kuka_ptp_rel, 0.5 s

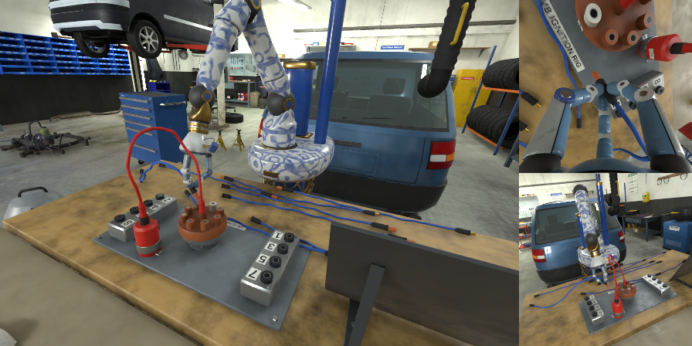R joints 34 23 16 128 10 13 22, 477 -116 124, 34 3 -94, 58 -79 18, 8, tips 0 -11 145, 11 5 145, -12 4 145. Torso joints 585. Base. Camera 965 318 432, -84 -37 -39, -42 91 3

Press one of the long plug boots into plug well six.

PTP_REL {A1 -31.34, A2 5.33, A3 -34.19, A4 -5.58, A5 -13.44, A6 -12.53, A7 4.10}
GRIP(0.0)
